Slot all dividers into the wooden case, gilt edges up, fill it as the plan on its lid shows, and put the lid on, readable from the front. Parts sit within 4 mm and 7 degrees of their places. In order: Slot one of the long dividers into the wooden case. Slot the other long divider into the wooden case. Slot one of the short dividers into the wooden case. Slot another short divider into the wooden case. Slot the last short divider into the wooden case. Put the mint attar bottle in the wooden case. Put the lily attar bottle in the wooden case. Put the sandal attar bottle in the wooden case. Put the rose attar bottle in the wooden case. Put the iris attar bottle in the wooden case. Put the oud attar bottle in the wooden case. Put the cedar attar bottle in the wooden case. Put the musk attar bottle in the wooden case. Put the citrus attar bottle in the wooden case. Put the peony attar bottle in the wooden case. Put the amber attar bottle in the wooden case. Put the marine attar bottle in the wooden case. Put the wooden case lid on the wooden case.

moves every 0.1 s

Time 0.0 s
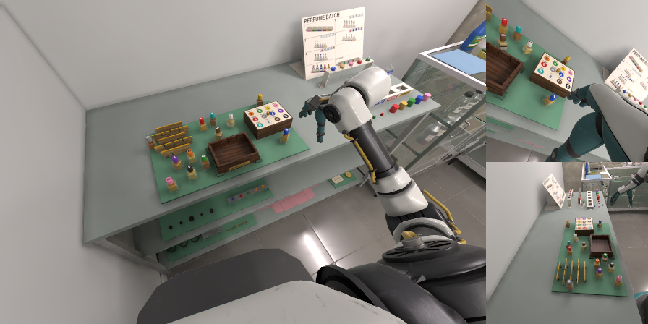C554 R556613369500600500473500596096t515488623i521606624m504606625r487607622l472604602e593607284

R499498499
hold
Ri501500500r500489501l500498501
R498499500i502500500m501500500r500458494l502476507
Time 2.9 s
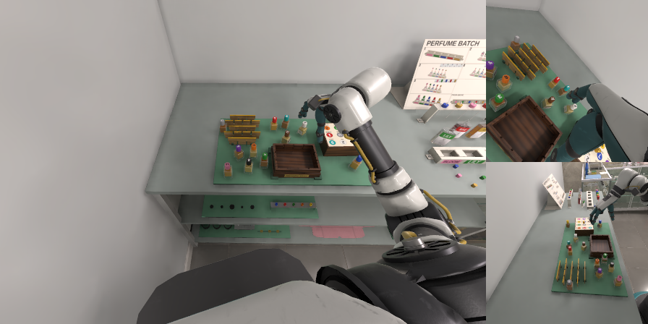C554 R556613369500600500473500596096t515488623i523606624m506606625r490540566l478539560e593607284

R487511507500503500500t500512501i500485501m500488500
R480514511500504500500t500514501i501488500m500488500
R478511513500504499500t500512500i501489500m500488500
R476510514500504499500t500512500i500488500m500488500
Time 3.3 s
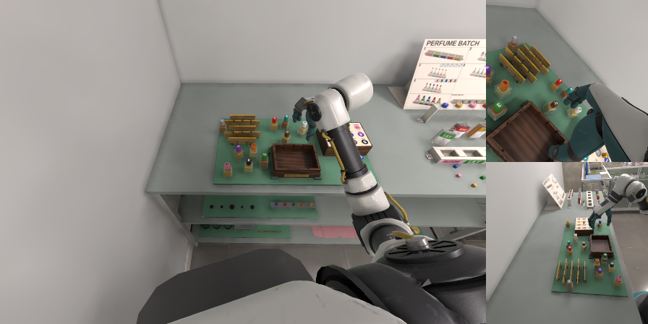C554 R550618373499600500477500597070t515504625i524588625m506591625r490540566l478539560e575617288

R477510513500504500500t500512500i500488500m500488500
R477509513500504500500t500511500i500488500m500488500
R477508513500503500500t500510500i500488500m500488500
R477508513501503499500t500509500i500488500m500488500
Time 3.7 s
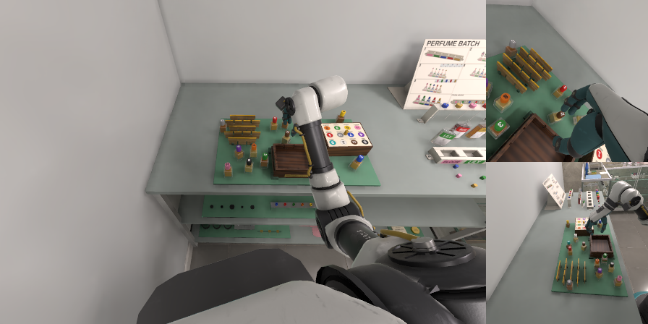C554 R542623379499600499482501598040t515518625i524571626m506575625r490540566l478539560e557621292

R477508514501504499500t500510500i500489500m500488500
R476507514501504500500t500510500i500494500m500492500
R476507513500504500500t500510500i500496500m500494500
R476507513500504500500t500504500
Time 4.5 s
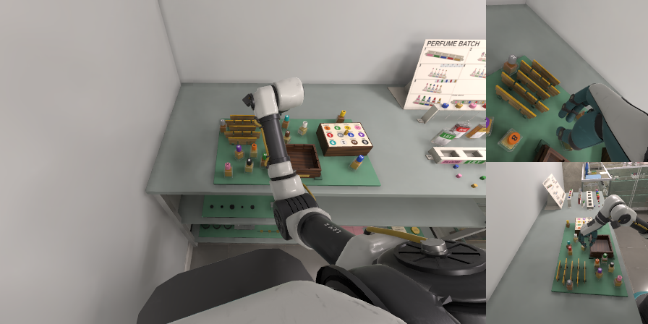C554 R524630390500600500492500600013t515533625i524560626m506561626r490540566l478539560e532618296

R477507513500504500500
R476507514500504500500
R476507514501504500500
R477509513501504499500
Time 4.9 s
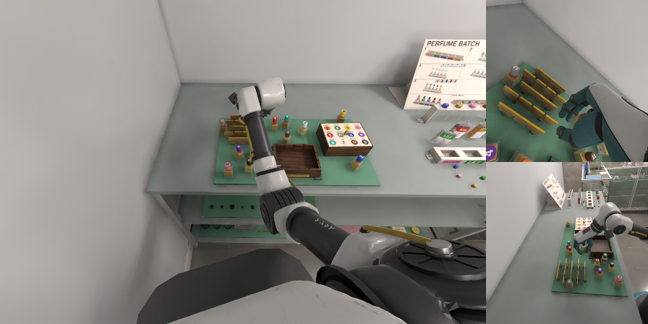C554 R515633396500600500498500600012t515533625i524560626m506561626r490540566l478539560e524615299

R478509513501504499500
R479510512500503500500
R481511510500503500500
R488516506
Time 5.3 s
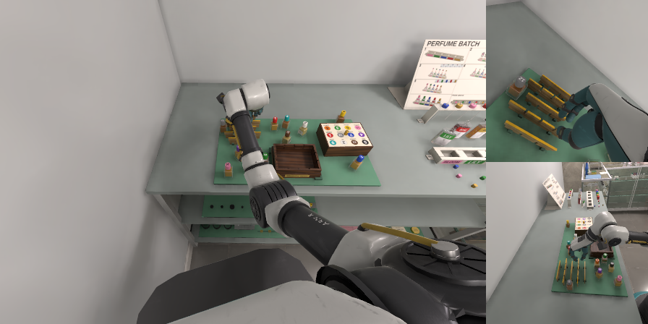C554 R507638401500600499502501600012t515533625i524560626m506561626r490540566l478539560e519611301

R495519502
R500514499
R500505498
hold
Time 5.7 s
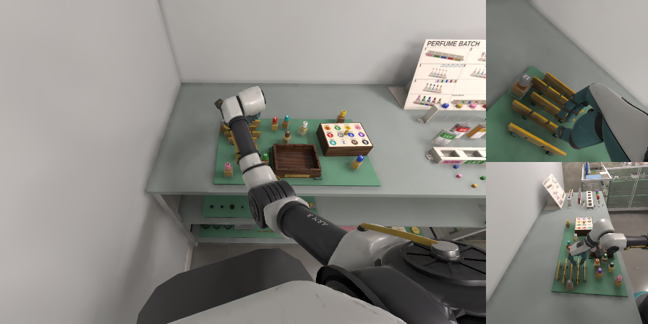C554 R506644402500600500503500600012t515533625i524560626m506561626r490540566l478539560e518611301

hold
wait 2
R499497498
R499496498
hold
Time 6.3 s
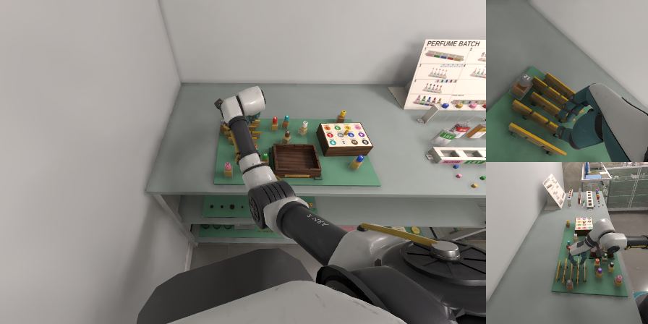C554 R506643402500600500503500600012t515533625i524560626m506561626r490540566l478539560e518611301

hold
hold
R499503498
R499509496
R498513496
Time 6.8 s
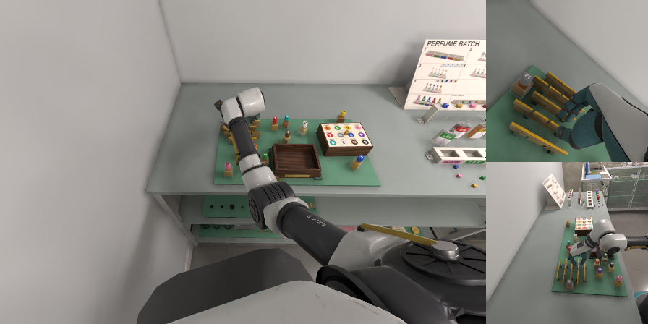C554 R506645402500600500503500600012t515533625i524560626m506561626r490540566l478539560e518612300

R498513496501500501500
R499514497
R500513498
R500507499
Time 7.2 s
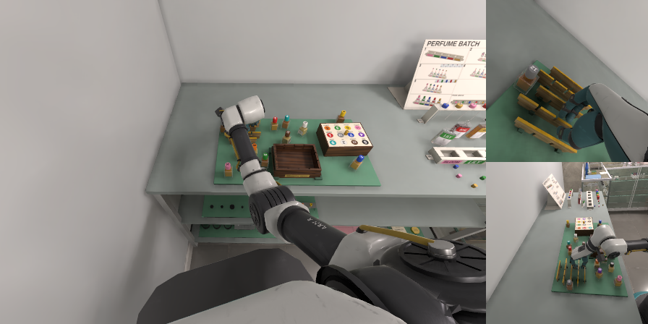C554 R506651401499600500503500600012t515533625i524560626m506561626r490540566l478539560e519613298

hold
hold
hold
Rt500506500i500494500m500494500
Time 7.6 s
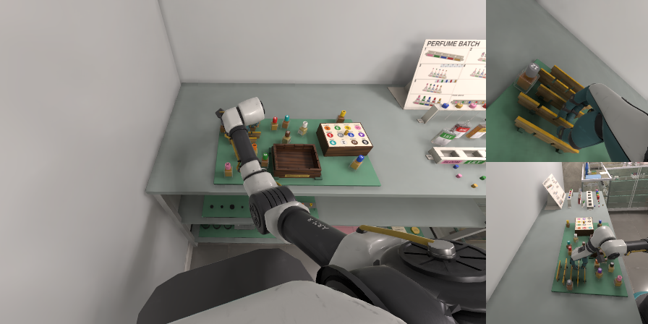C554 R506652401499600500503500600012t515533625i524560626m506561626r490540566l478539560e519613298

hold
Rt500506500i500493500m500494500
Rt500506499i499498499m500499499
Rt500503498i499496498m500498498l501500499
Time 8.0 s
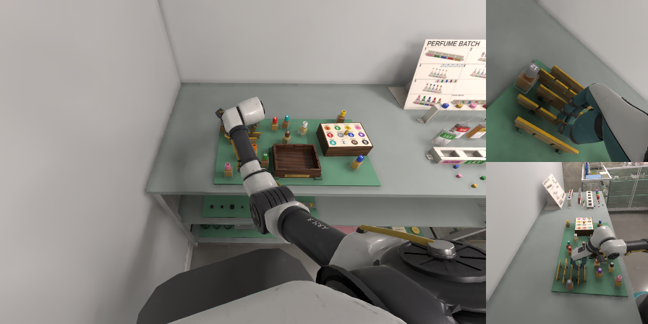C554 R506652401499600500503500600002t515539625i524556626m506556626r490540566l478539560e519613298

Rt500507497i498495498m500496498r500500497l501500497
R499496499
R499489499r500500497l501500497
R500480498t501506498r500500497l500500497
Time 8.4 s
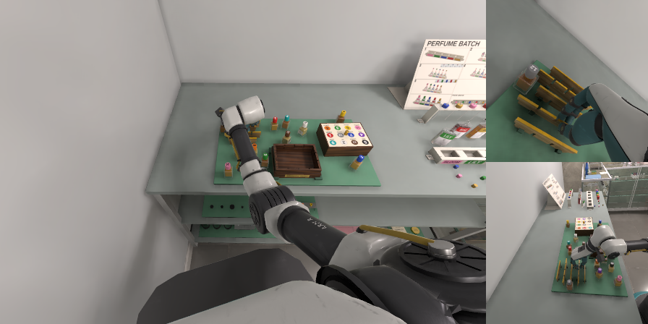C554 R506650401499600500503500600001t515540624i523555626m506555625r490540563l479539556e519613298

R504473495r500500497
R510471490r500500497l500500498
R521471482
R531473475501500500500i500496498r500501498l500501498
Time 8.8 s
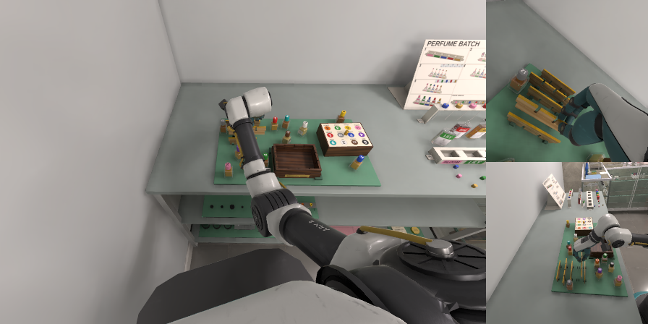C554 R510641398499600501503499600000t515540624i523555626m506555625r490540560l479539554e520615297

R538477469
R541480467
R541484466500500499500r499501499l500501499
R543486466
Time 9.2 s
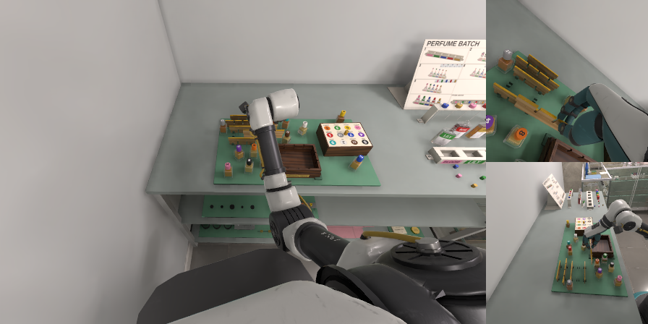C554 R527632384500600502503498600000t515540624i524554625m506555625r490541558l478541552e531622290

R542489465500500500500
R543491465501500500500
R543495465
R542499466
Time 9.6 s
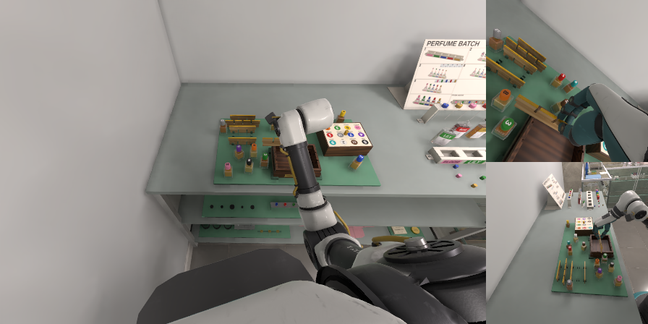C554 R544630371500600504503496600000t515540624i524554625m506555625r490542558l478541552e552627281

R538504469500500500500
R531509474
R520515483
R509517491
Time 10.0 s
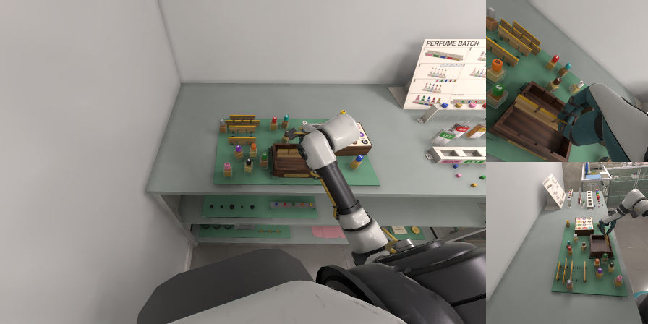C553 R555635362500600504503496600000t515540624i524554625m506555625r490542558l478541552e576624269

R501512497
hold
R499500501501500500500
hold
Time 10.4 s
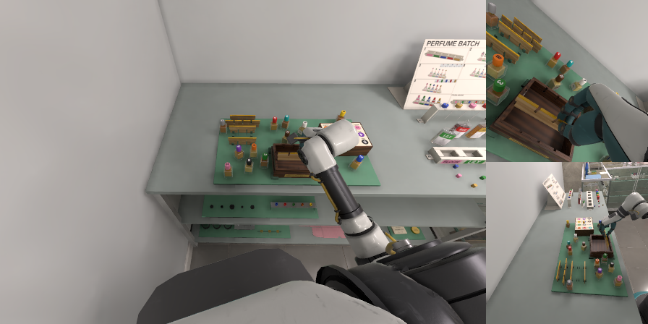C554 R556637361500600504503496600000t515540624i524554625m506555625r490542558l478541552e578624266

hold
hold
hold
hold
R498499500
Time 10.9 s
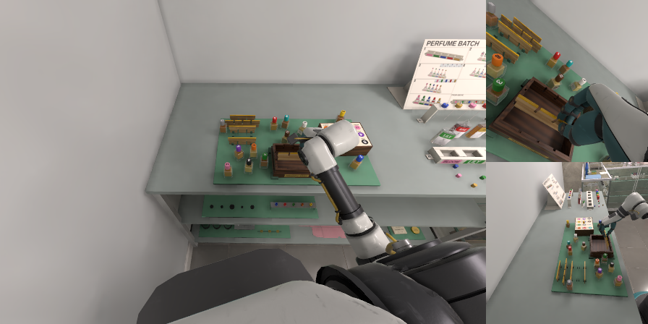C553 R556637361500600504503496600000t515540624i524554625m506555625r490542558l478541552e578624266

hold
R498499500
hold
hold
hold
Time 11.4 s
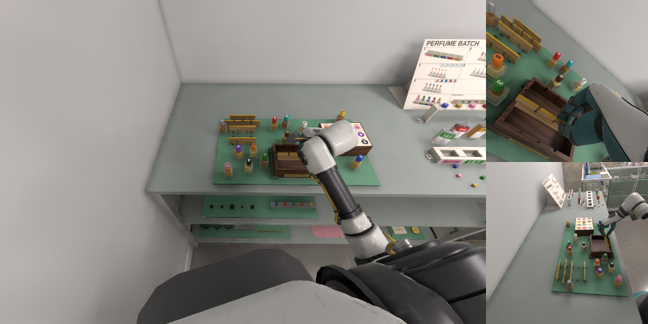C553 R555638362500600504503496600000t515540624i524554625m506555625r490542558l478541552e578625266

R499499501495500499500
R499499502490501499500
R499499504486501498500
R498500504484501498500
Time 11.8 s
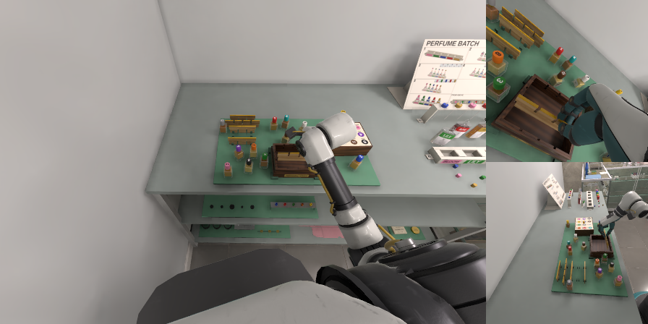C553 R556638362501600493504507600000t515540624i524554625m506555625r490542558l478541552e574625273

R498500504484501498500
R498500503484501498500
R499500503485501498500
R499500502487501498500
